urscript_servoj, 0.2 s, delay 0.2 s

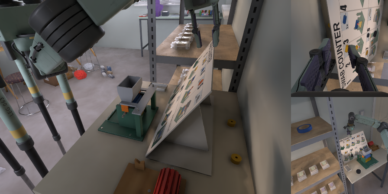R joints 34 112 -65 88 -80 106 -24, 751 122 302, 25 1 -97, -96 12 -25, 35. Torso joints 619. Base. Camera 753 -410 435, -30 78 -54, 94 33 -5
servoj([0.5950, 1.9464, -1.1381, 1.5409, -1.4039, 1.8483, -0.4170])
rq_move(182)
set_torso([0.619])
set_base([0.000, 0.000, 0.0000])

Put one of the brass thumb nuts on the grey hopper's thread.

servoj([0.4319, 1.9235, -1.2595, 1.2113, -1.4691, 1.8431, -0.7259])
set_base([0.000, 0.000, -0.0001])
